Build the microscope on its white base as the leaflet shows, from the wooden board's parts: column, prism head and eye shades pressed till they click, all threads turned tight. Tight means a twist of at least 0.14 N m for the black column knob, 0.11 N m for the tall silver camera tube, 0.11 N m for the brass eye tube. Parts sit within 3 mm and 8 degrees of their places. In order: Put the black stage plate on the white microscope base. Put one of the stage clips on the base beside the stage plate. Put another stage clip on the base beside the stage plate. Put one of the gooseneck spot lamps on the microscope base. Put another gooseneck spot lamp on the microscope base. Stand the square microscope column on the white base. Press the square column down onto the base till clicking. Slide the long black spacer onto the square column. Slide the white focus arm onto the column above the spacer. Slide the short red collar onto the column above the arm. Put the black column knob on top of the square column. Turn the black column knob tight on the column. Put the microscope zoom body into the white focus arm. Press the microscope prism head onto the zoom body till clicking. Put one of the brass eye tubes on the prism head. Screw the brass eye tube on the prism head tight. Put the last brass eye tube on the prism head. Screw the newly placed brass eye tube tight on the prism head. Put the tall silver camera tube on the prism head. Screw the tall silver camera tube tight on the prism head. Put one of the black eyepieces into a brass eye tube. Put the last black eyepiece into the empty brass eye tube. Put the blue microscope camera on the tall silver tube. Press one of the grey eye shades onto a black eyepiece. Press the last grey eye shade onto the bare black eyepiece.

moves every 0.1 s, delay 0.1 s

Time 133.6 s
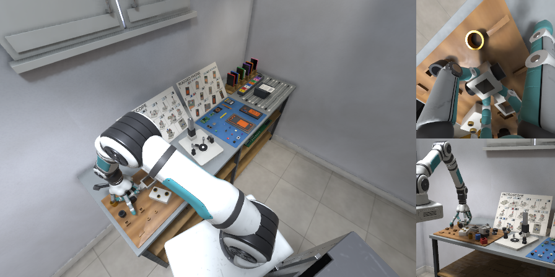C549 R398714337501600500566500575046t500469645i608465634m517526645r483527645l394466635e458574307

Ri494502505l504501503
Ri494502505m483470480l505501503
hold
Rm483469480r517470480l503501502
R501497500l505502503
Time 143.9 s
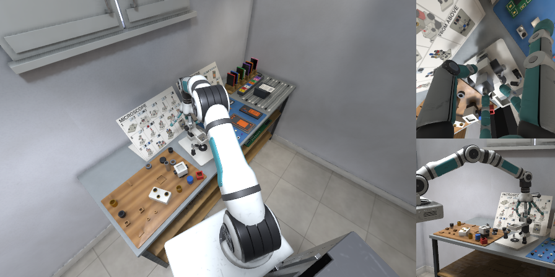C549 R472681439501600501569500428057t500464646i610465632m521530646r479530646l389464631e501580348

R502477494502484499500t500506499i502499498m497496499r503496499l499500499
R503480490503482499500t500513495i499500500m493490496r507490496l500500499
R503483485502481500500t500498501i503499497m501501501r499501501l497499498
R504487482502481500500m503504502r497504502l497499498
R505492480502482500500i503499498
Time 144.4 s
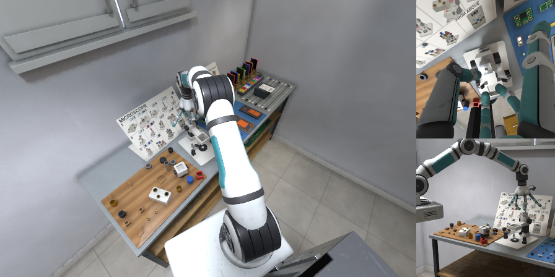C549 R473672434501600505587502451044t500470644i609465633m517524645r482524645l391465633e502571343

R506496478502482501500i504499496l497499497
R506498478502482501500i502499498
R506500478502482501500i502499498
R505503478502482501500
R505504479502481501500
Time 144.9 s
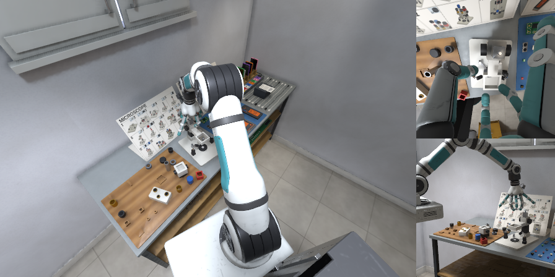C549 R475671423497600509599504483056t500464646i613463629m521529647r479529647l389464631e505559334

R505505479502481501500
R506506479502482501500
R506507479502482501500
R505507480501482502500
R505507481501482502500
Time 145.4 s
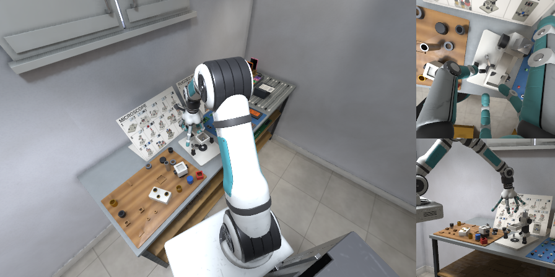C549 R478675412492599511598506518056t500464646i613463629m521529647r479529647l389464631e508553327

R505509480501482502500
R505509480501482502500
R505509480501481502500
R506509481501481502500
R506510481501482502500
